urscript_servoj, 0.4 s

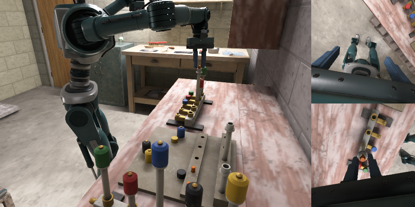R joints 103 41 -100 87 -85 94 -42, 517 -250 240, -1 -13 -99, -100 6 0, 24. L joints 120 28 -81 115 -56 98 -88, 301 59 389, 0 0 -100, 0 -100 0, 110. Torso joints 482. Base. Camera 96 -1094 458, 23 89 -40, 97 -25 0
servoj([1.7943, 0.7210, -1.7481, 1.5097, -1.4835, 1.6492, -0.7362]) # right
rq_move(200) # right
servoj([2.1020, 0.4819, -1.4201, 2.0010, -0.9707, 1.7119, -1.5412]) # left
rq_move(0) # left
set_torso([0.482])
set_base([0.000, 0.000, 0.0000])

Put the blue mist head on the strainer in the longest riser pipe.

servoj([1.8175, 0.8080, -1.7342, 1.5629, -1.4782, 1.6701, -0.7594]) # right
servoj([2.1024, 0.4796, -1.4204, 1.9994, -0.9706, 1.7119, -1.5406]) # left
